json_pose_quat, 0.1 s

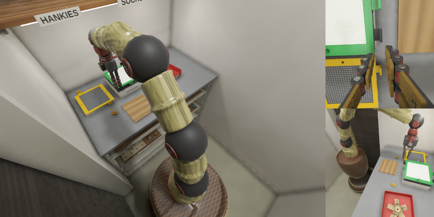R 680 -39 945, 1 -2 -100, -100 -1 -1, 20. Base. Camera 34 143 1512, 45 -39 -80, -65 -76 0
{"arm": {"position": [0.680, -0.039, 0.945], "rotation": [0.002, 0.710, -0.704, 0.009], "gripper": 0.020}, "base": [0.000, 0.000, 0.000]}

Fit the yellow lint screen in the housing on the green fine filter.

{"arm": {"position": [0.681, 0.012, 0.926], "rotation": [-0.001, 0.710, -0.704, 0.004]}}
